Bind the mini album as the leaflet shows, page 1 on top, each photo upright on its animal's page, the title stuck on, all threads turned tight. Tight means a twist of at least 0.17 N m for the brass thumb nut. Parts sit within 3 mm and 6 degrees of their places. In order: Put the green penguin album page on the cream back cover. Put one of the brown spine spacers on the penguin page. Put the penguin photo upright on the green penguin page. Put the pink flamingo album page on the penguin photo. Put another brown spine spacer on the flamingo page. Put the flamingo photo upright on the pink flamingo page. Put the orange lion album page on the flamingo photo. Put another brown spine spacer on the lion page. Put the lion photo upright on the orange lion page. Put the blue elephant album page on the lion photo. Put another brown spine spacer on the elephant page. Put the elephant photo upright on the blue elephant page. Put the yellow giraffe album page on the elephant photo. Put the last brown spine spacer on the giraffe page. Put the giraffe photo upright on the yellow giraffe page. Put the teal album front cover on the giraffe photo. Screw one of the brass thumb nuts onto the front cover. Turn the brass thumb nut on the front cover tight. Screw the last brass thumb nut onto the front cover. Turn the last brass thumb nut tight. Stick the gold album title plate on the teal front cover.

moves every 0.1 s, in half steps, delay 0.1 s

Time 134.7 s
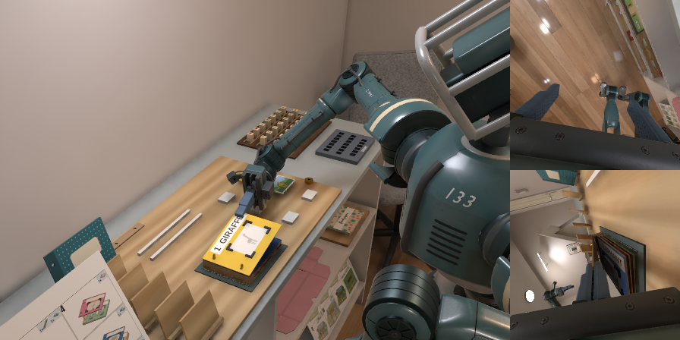C530 R494687522464523410511597521001e569624581 L535643344499600500472500596110e606600320

hold
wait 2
R502502499
R502504499
R500506500
hold
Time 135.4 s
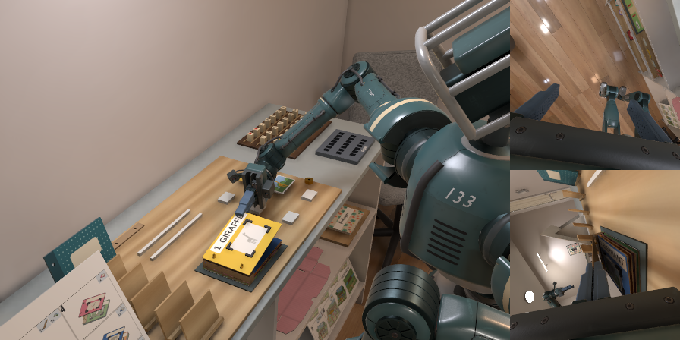C530 R494687522463524410511597521001e569623581 L535642344499600500472500596110e606600320

R500504500
R500502500502500499500
hold
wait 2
R500496500
R500492500
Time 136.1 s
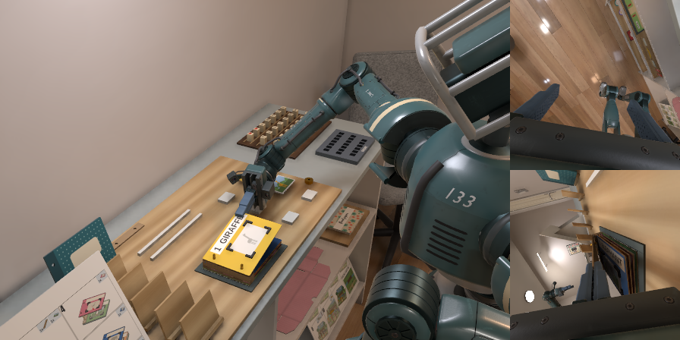C530 R494687522464524410512597521001e569624581 L535642344499600500472500596110e606600320

R500492500
hold
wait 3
R500502500
R500504500
R500506500
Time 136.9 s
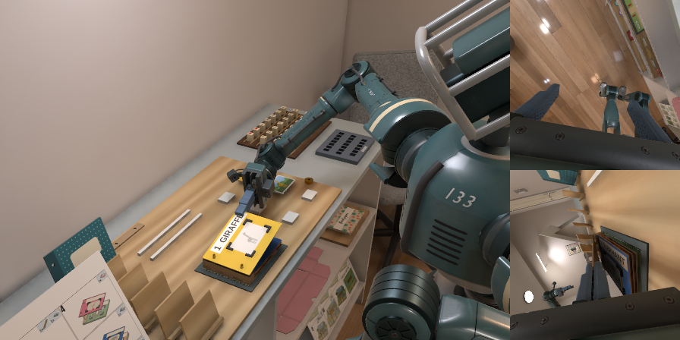C530 R494686522464524410512597521001e569623581 L535642344499600500472500596110e606600320

R500506500
hold
hold
R500502500
hold
hold
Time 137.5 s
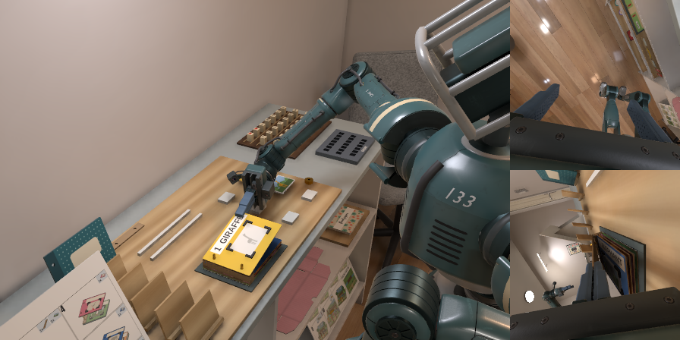C530 R494687522464524410511597521001e569623581 L535642344499600500472500596110e606600320

R500496500
R500492500
hold
hold
R500498500
hold
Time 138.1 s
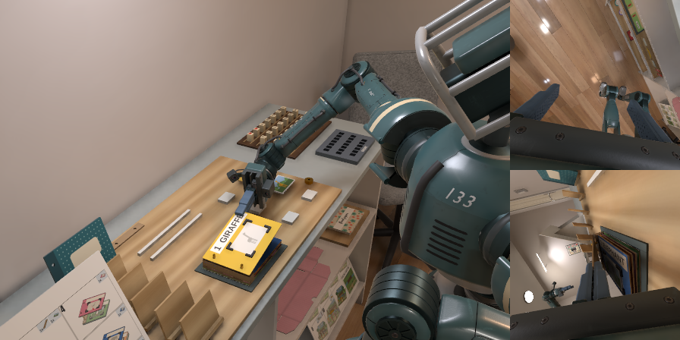C530 R494686522464524410512597521001e569623581 L535642344499600500472500596110e606600320

hold
hold
R500502500
R500504500
R500506500
R500506500
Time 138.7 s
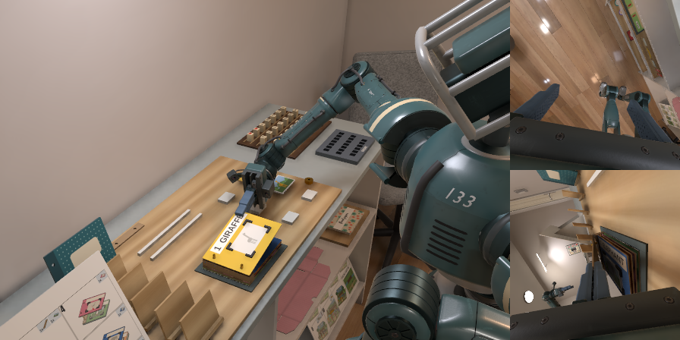C530 R494687522464524410512597521001e569623581 L535642344499600500472500596110e606600320

R500506500
hold
hold
hold
hold
hold
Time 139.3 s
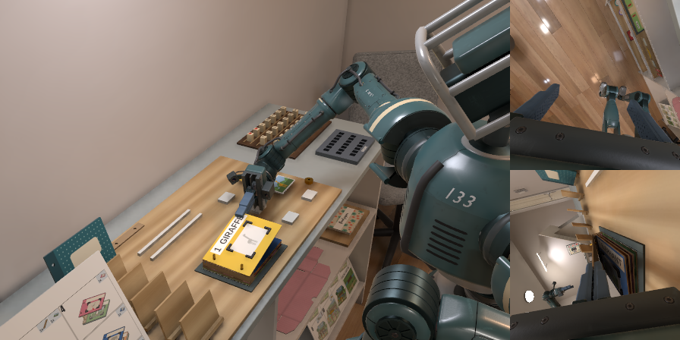C530 R494688522464524410511597521001e568623581 L535642344499600500472500596110e606600320

R500500500501500502540
R500500500501500502540
R500500500500500500540
R500500500499500498540
R500500500500500500536
hold
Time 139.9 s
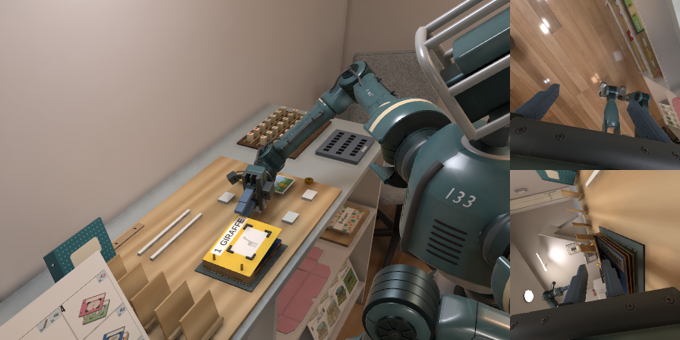C530 R494688522464524410511597521029e568623581 L535642344499600500472500596110e606600320

hold
hold
hold
hold
R501500504
R505500511
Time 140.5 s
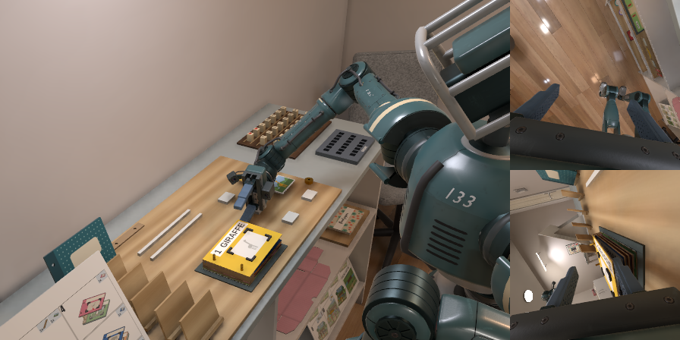C530 R494688522464524410511597521056e568623581 L535642344499600500472500596110e606600320

R511498518
R512494522
R511484524
R508460521502498501500e536494503
R493446514509492504478
